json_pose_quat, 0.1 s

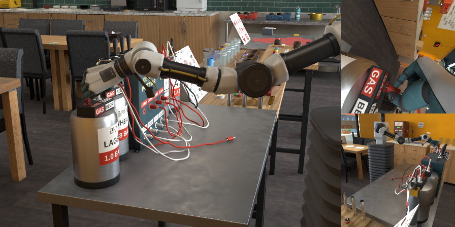R 799 -167 291, 61 -56 -56, 64 77 -7, 3, tips 18 33 124, 16 58 125, 7 45 62, -10 43 56, -22 42 51. Base. Camera 440 1071 630, 8 -95 -30, -100 -9 0
{"arm": {"position": [0.799, -0.167, 0.291], "rotation": [0.429, 0.285, 0.837, -0.186], "gripper": 0.003, "thumb": [0.018, 0.033, 0.124], "index": [0.016, 0.058, 0.125], "middle": [0.007, 0.045, 0.062], "ring": [-0.010, 0.043, 0.056], "little": [-0.022, 0.042, 0.051]}, "base": [0.000, 0.000, 0.000]}

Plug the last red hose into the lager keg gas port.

{"arm": {"position": [0.800, -0.167, 0.290], "gripper": 0.000, "thumb": [0.017, 0.034, 0.124], "index": [0.017, 0.058, 0.125], "middle": [0.007, 0.045, 0.063], "little": [-0.022, 0.042, 0.050]}}
